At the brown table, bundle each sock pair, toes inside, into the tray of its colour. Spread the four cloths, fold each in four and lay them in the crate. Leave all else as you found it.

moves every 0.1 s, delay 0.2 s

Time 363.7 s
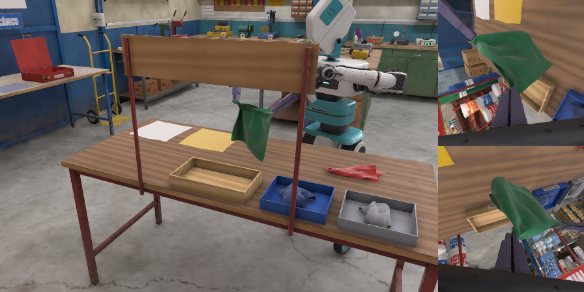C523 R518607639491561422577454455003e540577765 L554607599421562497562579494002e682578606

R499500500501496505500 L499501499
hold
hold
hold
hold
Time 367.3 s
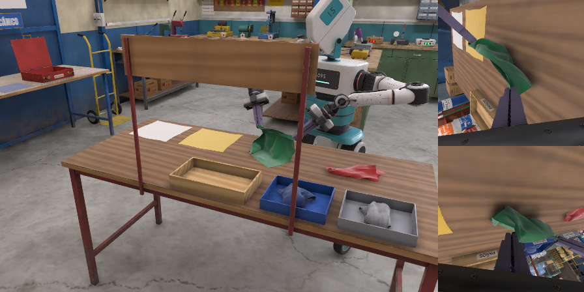C523 R552650669506571430586460467003e540589790 L588650629430571512571570499002e707590604

R515518514503500498500 L515518514501501497500
R514518514503500498500 L515518514501501497500
R514518514504500498500 L516518513502501496500
R515518515504500498500 L516518513502501496500
R515518515503501498500 L516518514501501497500
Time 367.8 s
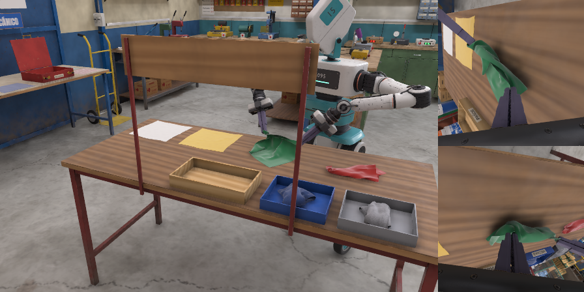C523 R560660677509574433584459465003e541592793 L597660637435574515575566500002e710593604

R515518515503501497500 L516518514501500497500
R514517514504501497500 L515517513501500496500
R513516512504501498500 L513515511501501497500
R511513510 L511513510501501497500
R508509508502500499500 L509509507
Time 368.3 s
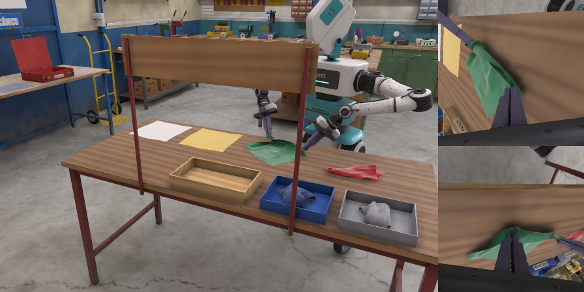C523 R569670684511577438581457461003e541596796 L605670644439578518579562501002e713597605

R505506506 L506506505
L503503502501500499500
hold
hold
hold
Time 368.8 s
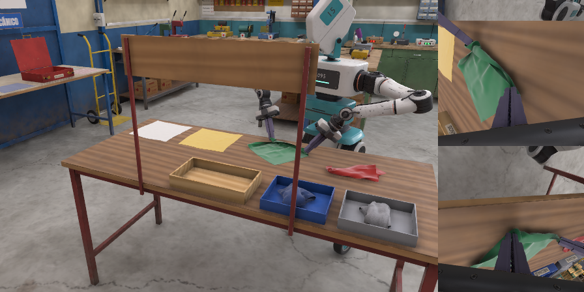C523 R572674687512579439581456460003e542597796 L608674647441579519580560501002e714598605

hold
R500500500500500500514
hold
hold
hold
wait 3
